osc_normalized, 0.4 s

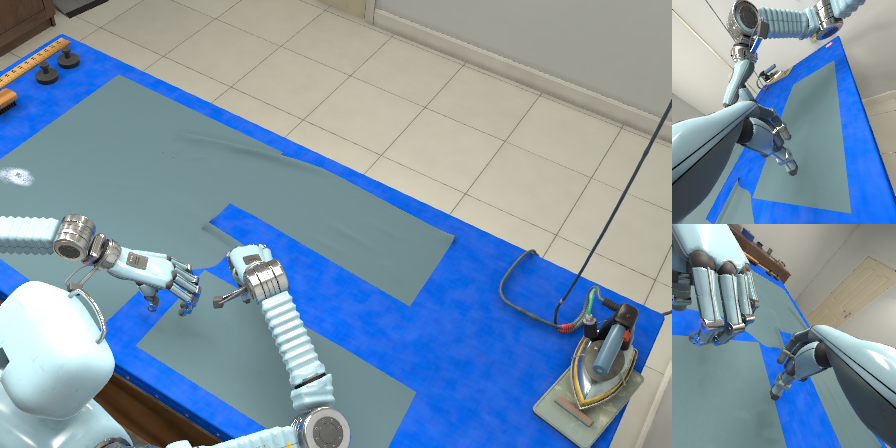R 577 -18 125, -2 -3 -100, 65 76 -4, 47, tips 16 57 128, 25 120 127, 6 120 127, -11 121 122, -27 124 106. L 450 80 115, 1 -2 -100, -51 86 -2, 46, tips 16 -58 128, 25 -120 127, 6 -121 127, -11 -121 122, -28 -124 106. Camera -272 -700 1478, 60 33 -73, 53 -84 5

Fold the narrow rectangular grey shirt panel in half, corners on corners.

[0.160, 0.479, -0.286, 0.005, 0.008, 0.275, 0.14, 0.000, 0.000, 0.000, 0.000, 0.000, 0.000, 0.000, 0.000, 0.000, 0.000, 0.000, 0.000, 0.000, 0.000, 0.000, -0.128, 0.044, -0.260, -0.017, -0.009, -0.352, 0.14, 0.000, 0.000, 0.000, 0.000, 0.000, 0.000, 0.000, 0.000, 0.000, 0.000, 0.000, 0.000, 0.000, 0.000, 0.000]
